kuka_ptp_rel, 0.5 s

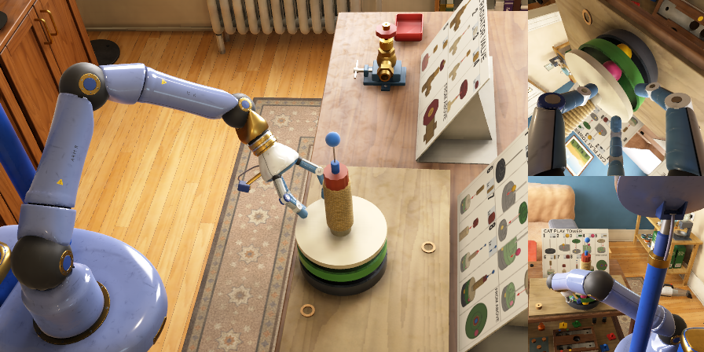R joints -96 53 -49 94 -16 44 -22, 440 364 132, 67 -33 -66, 8 92 -38, 60, tips 0 -38 147, 33 19 147, -33 19 146. Torso joints 528. Base. Camera 849 -609 1311, -32 62 -71, 93 34 -13

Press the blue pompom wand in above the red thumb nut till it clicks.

PTP_REL {A1 -0.90, A2 1.32, A3 -1.27, A4 0.20, A5 -0.97, A6 -0.01, A7 1.49}
GRIP(60.5)
